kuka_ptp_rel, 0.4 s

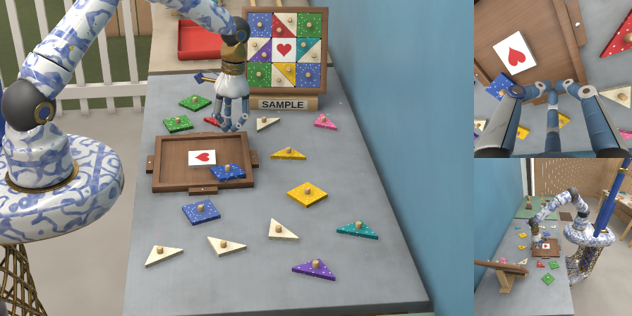R joints -47 47 -22 86 17 58 -16, 488 260 72, -9 -9 -99, 80 58 -13, 7, tips 0 -12 146, 10 6 146, -10 5 146. Torso joints 572. Base. Camera 432 -1361 991, 4 85 -53, 100 -6 -2

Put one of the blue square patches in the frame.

PTP_REL {A1 3.78, A2 -8.30, A3 -1.11, A4 14.84, A5 -4.72, A6 -9.78, A7 -10.01}
GRIP(21.3)
SET_thumb({thumb_x 0.0, thumb_y -1.0, thumb_z -0.4})
